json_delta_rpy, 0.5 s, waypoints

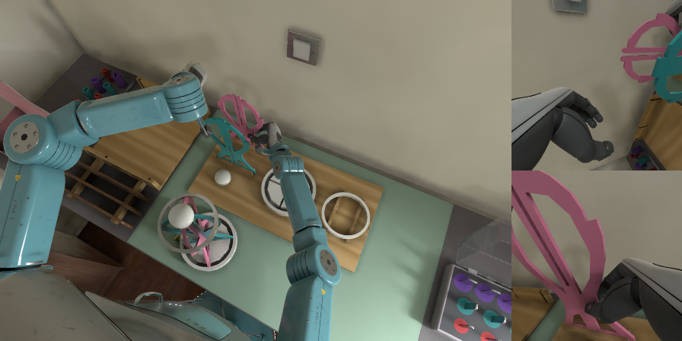R 691 41 118, 12 84 -53, 99 -15 0, 0, tips 15 37 124, 18 51 126, 4 53 124. L 617 186 382, 10 72 -68, -99 14 0, 36, tips 15 -21 124, 21 -72 126, 4 -73 125. Base. Camera 225 -183 936, 38 19 -91, 32 -95 -7

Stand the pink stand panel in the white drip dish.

{"right": {"position": {"x": -0.6, "y": -3.7, "z": 20.6}, "rotation": {"roll": -0.1, "pitch": -0.1, "yaw": 0.0}, "thumb": {"thumb_x": 5.2, "thumb_y": 35.0, "thumb_z": -18.5}, "index": {"index_x": 0.3, "index_y": -26.4, "index_z": -14.4}, "middle": {"middle_x": 1.1, "middle_y": -10.1, "middle_z": -5.1}}, "left": {"position": {"x": -0.2, "y": -0.3, "z": -0.1}, "thumb": {"thumb_x": -0.2, "thumb_y": -0.2, "thumb_z": 0.1}, "index": {"index_x": 0.0, "index_y": -0.2, "index_z": 0.0}, "middle": {"middle_x": 0.0, "middle_y": -0.2, "middle_z": 0.1}}, "base": {"forward": -0.1, "left": 0.1, "turn_left": 0.0}}
